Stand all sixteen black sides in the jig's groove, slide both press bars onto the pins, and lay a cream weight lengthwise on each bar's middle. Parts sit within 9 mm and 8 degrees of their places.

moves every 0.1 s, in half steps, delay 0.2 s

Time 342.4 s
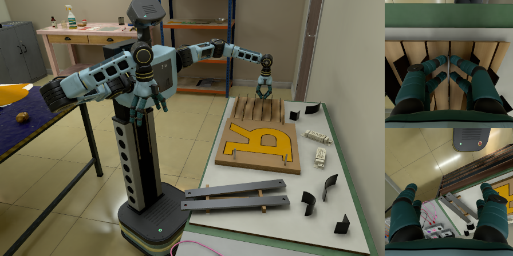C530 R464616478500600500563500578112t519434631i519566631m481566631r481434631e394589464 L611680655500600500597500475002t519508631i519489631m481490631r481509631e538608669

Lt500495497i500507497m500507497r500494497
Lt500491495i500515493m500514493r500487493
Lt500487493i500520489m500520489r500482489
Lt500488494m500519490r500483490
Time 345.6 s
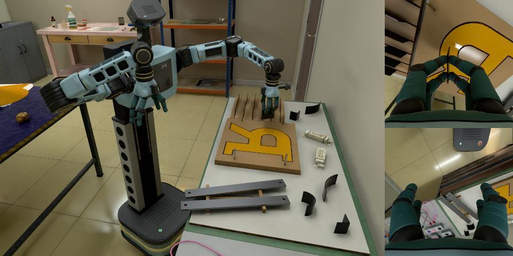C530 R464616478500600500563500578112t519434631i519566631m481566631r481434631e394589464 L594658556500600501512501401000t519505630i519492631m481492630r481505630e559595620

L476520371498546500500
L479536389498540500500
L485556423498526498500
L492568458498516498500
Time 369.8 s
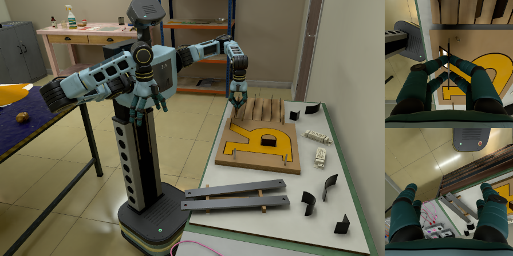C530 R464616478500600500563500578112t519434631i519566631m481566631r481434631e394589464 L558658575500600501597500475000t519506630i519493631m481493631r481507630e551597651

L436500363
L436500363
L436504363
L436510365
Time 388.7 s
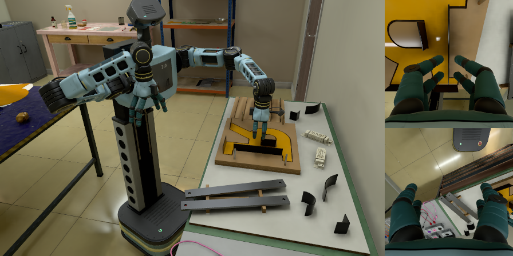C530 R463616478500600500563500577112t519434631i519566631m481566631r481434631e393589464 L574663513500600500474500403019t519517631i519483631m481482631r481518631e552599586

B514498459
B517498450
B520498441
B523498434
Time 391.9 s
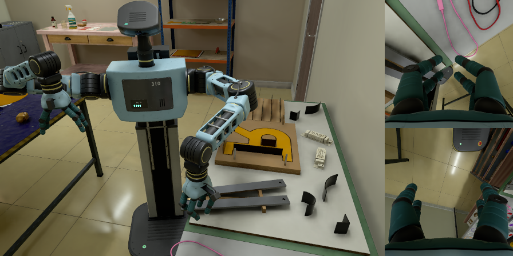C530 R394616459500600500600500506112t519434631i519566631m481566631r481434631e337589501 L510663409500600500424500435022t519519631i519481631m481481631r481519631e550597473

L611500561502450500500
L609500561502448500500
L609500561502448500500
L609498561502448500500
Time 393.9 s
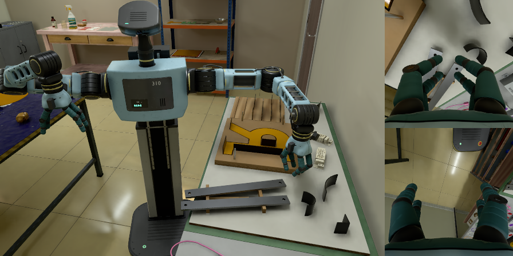C530 R394616459500600500600500506112t519434631i519566631m481566631r481434631e337589501 L598663456499600500554500416022t519519631i519481631m481481631r481519631e585606532

L578500546502462498500
L561502535502472498500
L543504526500480498500
L525504517500488498500
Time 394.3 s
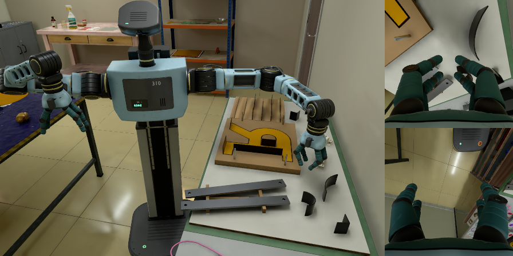C530 R395616459500600500600500506112t519434631i519566631m481566631r481434631e337589501 L612663463499600500572501430022t519519631i519481631m481481631r481519631e585607535

L514504511500492498500
hold
hold
L500500502500500500500
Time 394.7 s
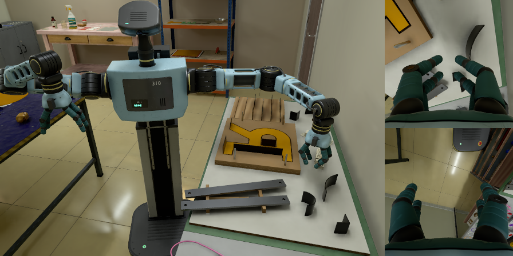C530 R394616459500600500600500506112t519434631i519566631m481566631r481434631e337589501 L615664466500600500576500435022t519519631i519481631m481481631r481519631e585607536

hold
L498498502
hold
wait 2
L496496502
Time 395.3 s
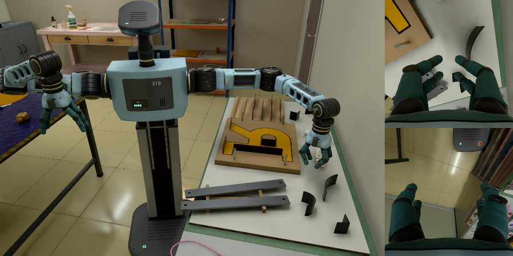C530 R394616459500600500600500506112t519434631i519566631m481566631r481434631e337589501 L616664465500600500576500435022t519519631i519481631m481481631r481519631e585607536

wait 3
L502502498
L510506494
L523512487
L533520481
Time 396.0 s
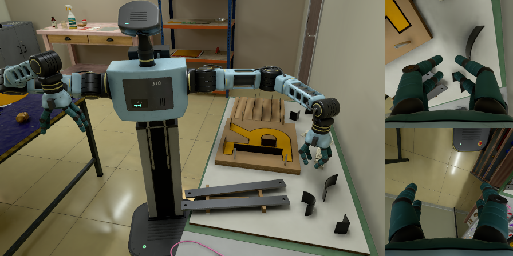C530 R394616459500600500600500506112t519434631i519566631m481566631r481434631e337589501 L616664465500600500576500435022t519519631i519481631m481481631r481519631e585607535

L545532472
L554544466
L551554470
L541560476
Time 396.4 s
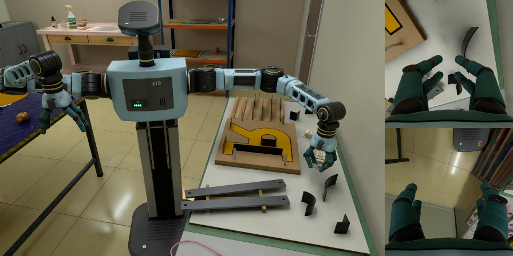C530 R394616459500600500600500506112t519434631i519566631m481566631r481434631e337589501 L621668462499600501576501435022t519519631i519481631m481481631r481519631e585606527

L527558487
L512550495t500496500i500505500m500506500r500495500
L504538500
L500526500t500496500i500505500m500506500r500495500
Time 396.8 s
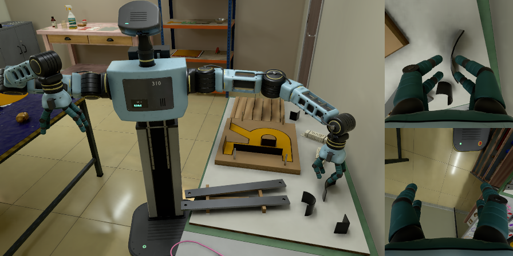C530 R395616459500600500600500506112t519434631i519566631m481566631r481434631e337589501 L628678458499600501576501435021t519519631i519481631m481481631r481519631e584607517

L498514502t500496500i500505500m500506500r500495500
L498506502t500496500i500505500m500506500r500495500
Lt500496500i500505500m500506500r500495500
Lt500495500i500505500m500506500r500495500
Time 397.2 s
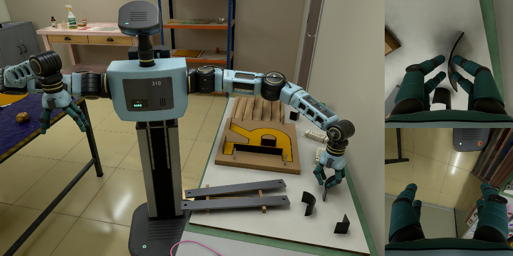C530 R395616459500600500600500506112t519434631i519566631m481566631r481434631e337589501 L628682458500600500576501435010t519513631i519487631m481488631r481513631e583608516

Lt500496500i500505500m500505500r500495500
Lt500495500i500505500m500501499r500500499
Lt500498499i500504498m500506497r500495498
Lt500494496i500511494m500514493r500488494
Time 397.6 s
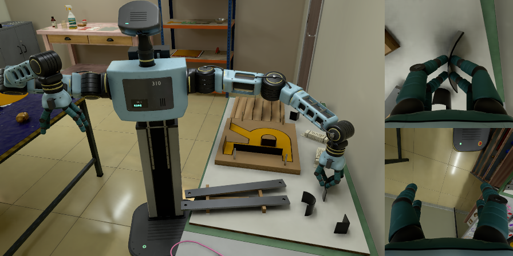C530 R394616459500600500600500506112t519434631i519566631m481566631r481434631e337589501 L628682458500600500576500435001t519509631i519491632m481492632r481509632e583608517

Lt500490494i500518490m500520489r500480490
Lt500488494i500518490m500520489r500480489
Lt500489495r500480490
hold
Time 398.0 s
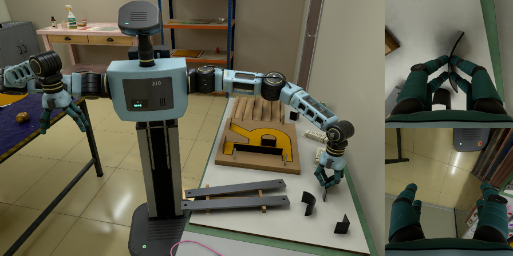C530 R395616459500600500600500506112t519434631i519566631m481566631r481434631e337589501 L628683458500600500576500435000t518508630i519494630m481494631r481508631e583608516

Lr500481490
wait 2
L498490502
L498478502
L498464502
L498450502
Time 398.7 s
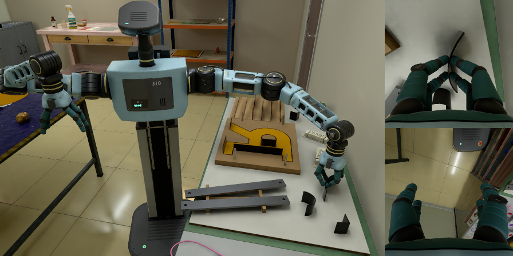C530 R395616459500600500600500506112t519434631i519566631m481566631r481434631e337589501 L628681458500600500576500435000t518508630i519494630m481494631r481508631e583608517

L498430502
L498414502
L498408502
L498412502
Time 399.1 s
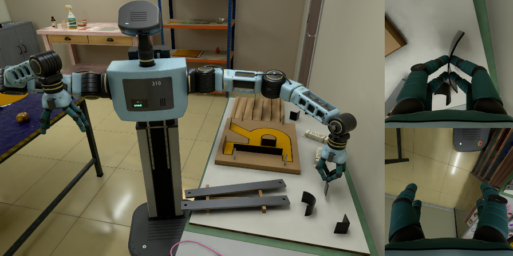C530 R395616459500600500600500506112t519434631i519566631m481566631r481434631e337589501 L628672458500600500576500435000t518508630i519494630m481494631r481508631e584606519

L498430502
L498450502
L498472502
hold
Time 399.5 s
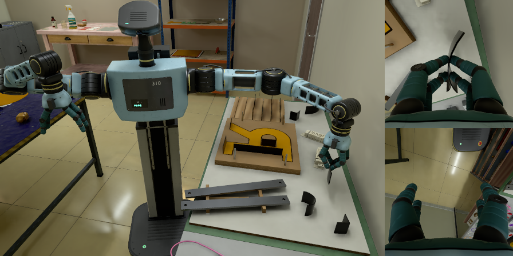C530 R394616459500600500600500506112t519434631i519566631m481566631r481434631e337589501 L628660458500600500576500435000t518508630i519494630m481494631r481508631e584604520

hold
hold
hold
B498501500
B492502500
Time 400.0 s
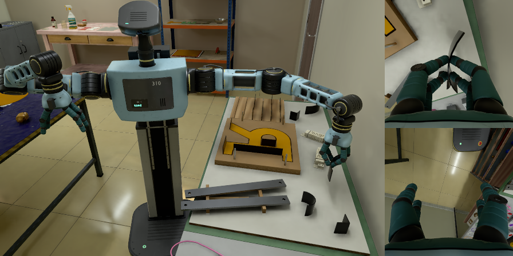C530 R395616459500600500600500506112t519434631i519566631m481566631r481434631e337589501 L628658458500600500576500435000t518508630i519494630m481494631r481508631e584603520

B484505500
B476507500
B467510500
B460512500
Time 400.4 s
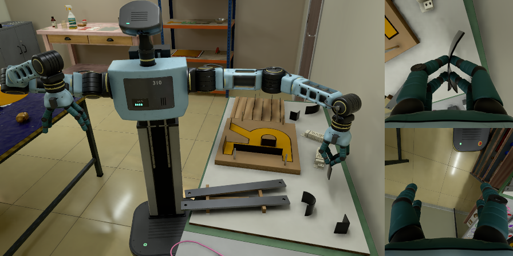C530 R396616464500600500600500506112t519434631i519566631m481566631r481434631e338589507 L630658463500600501576500435000t518508630i519494630m481494631r481508631e586603527

B453514499
B448516499
B443518500
B439519500
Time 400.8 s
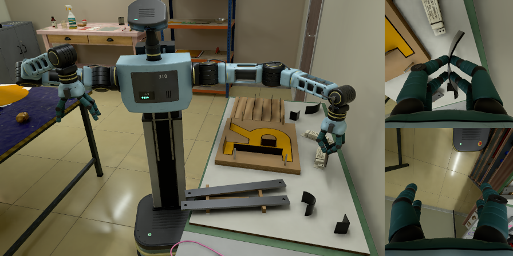C530 R400616485500600500600500506112t519434631i519566631m481566631r481434631e343589527 L634658483500600500576500435000t518508630i519494630m481494631r481508631e590603546

B435519500
B433520499
B433521499
B434521499
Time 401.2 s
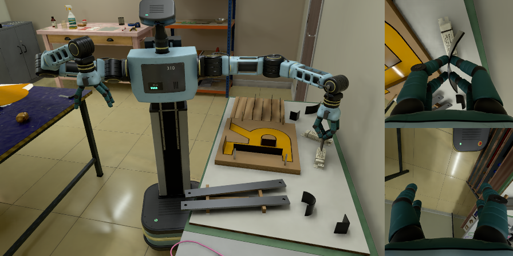C530 R407615513500600500600500506112t519434631i519566631m481566631r481434631e350589555 L641658512500600500576500435000t518508630i519494630m481494631r481508631e597603574

B435520500
B437519500
B440518500
B445516500
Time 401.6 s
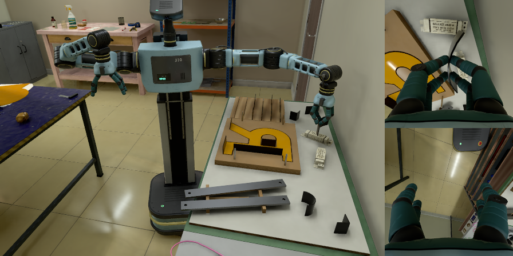C530 R415615542500600500600500505112t519434631i519566631m481566631r481434631e357589584 L648658540500600500575500434000t518508630i519494630m481494631r481508631e604603603

B451515500
B457513499
B464511499
B471509500
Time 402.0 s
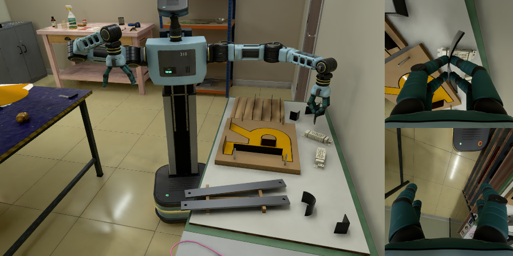C530 R420615565500600500600500505112t519434631i519566631m481566631r481434631e362589606 L654658562500600500575500434000t518508630i519494630m481494631r481508631e610603625

B479506500
B488504500
hold
hold
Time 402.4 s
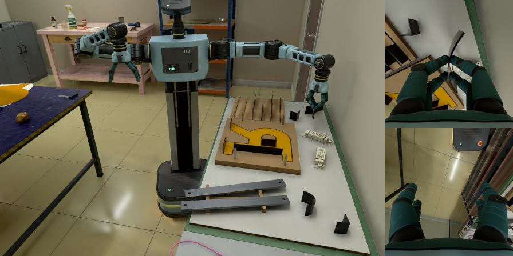C530 R422615575500600500600500505112t519434631i519566631m481566631r481434631e365589616 L656658572500600500575500434000t518508630i519494630m481494631r481508631e612603634

hold
hold
hold
hold
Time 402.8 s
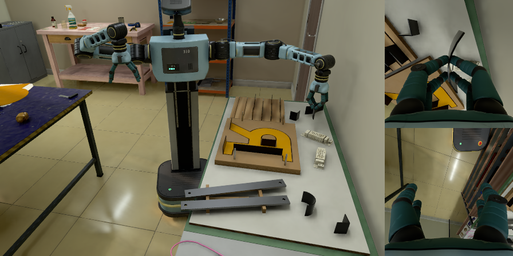C530 R422616574500600500600500505112t519434631i519566631m481566631r481434631e365589616 L656658571500600501575501434000t518508630i519494630m481494631r481508631e612603634

hold
hold
L490498500500502500500
L480498501500506500500
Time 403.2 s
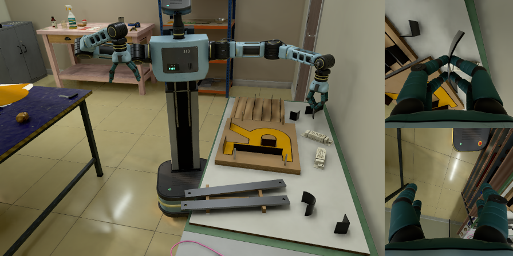C530 R422616574500600500600500505112t519434631i519566631m481566631r481434631e365589616 L656658572500600500575500434000t518508630i519494630m481494631r481508631e612603634

L466496502500510500500
L454496504500512500500
L434498501500518500500
L416498500500524500500
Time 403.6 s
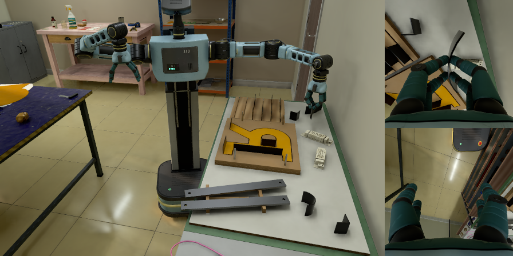C530 R422616574500600500600500505112t519434631i519566631m481566631r481434631e365589616 L652658572500600500572500431000t518508630i519494630m481494631r481508631e613604637

L392498499500530500500
L376498500500536502500
L364498502500540502500r500480489
L358498502500542502500
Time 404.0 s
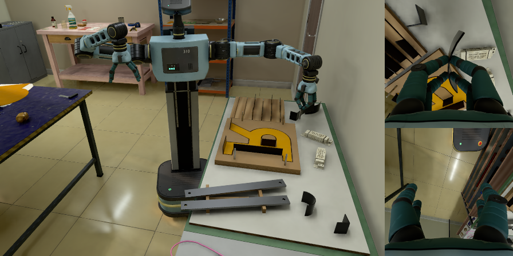C530 R422616574500600500600500505112t519434631i519566631m481566631r481434631e365589616 L637658571501600500561500421000t518508630i519494630m481494631r481508631e613605644

L354498501500542502500
L354500499500542502500
L356502500500542502500
L360510500500540502500
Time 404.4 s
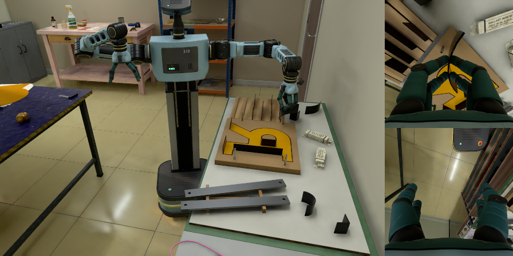C530 R422616574500600500600500505112t519434631i519566631m481566631r481434631e365589616 L614658571501600500541500409000t518508630i519494630m481494631r481508631e613606647

L374526502502536502500
L394540501502530502500
L430558501502520502500
L462566502500512502500
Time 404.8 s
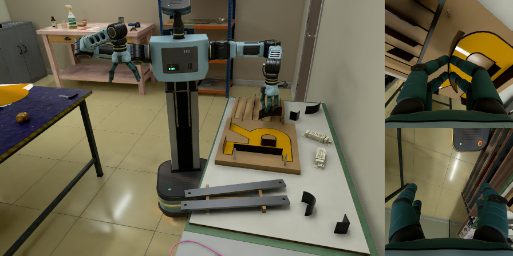C530 R422616574500600500600500505112t519434631i519566631m481566631r481434631e365589616 L593662570501600500522500402000t518508630i519494630m481494631r481508631e613605644

L484562503
L494548504
L498530502
L498518502
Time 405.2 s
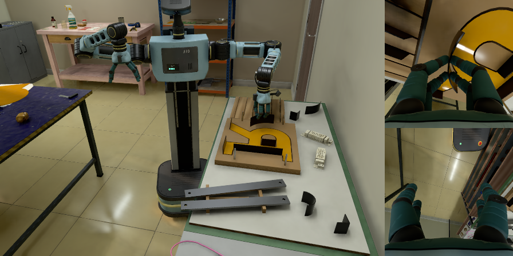C530 R422616574500600500600500505112t519434631i519566631m481566631r481434631e365589616 L588671570500600501517500401000t518508630i519494630m481494631r481508631e613606642

hold
hold
hold
hold
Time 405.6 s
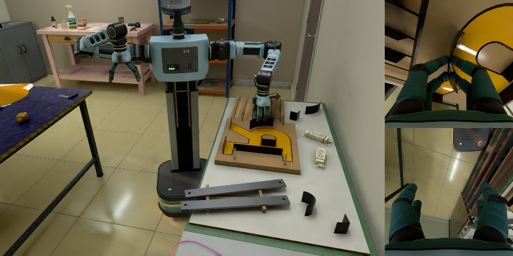C530 R422616574500600500600500505112t519434631i519566631m481566631r481434631e365589616 L588674570500600500517500401000t518508630i519494630m481494631r481508631e613607642

hold
hold
L502500502
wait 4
L500500498
